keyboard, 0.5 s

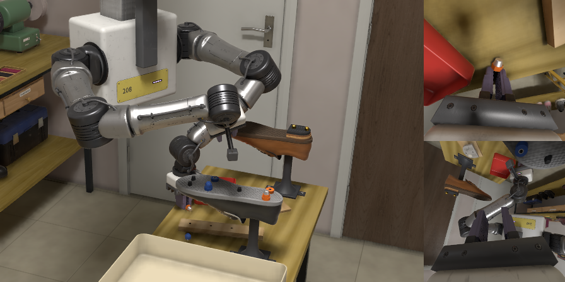R 56 672 1534, 5 71 70, -92 31 -24, 28. L -52 989 1713, 0 100 0, -77 0 -64, 9. Base. Camera 1004, 1 42 91, 100 -3 0

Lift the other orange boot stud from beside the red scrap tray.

R> w1 k1 q2 l2 L> r6 x9
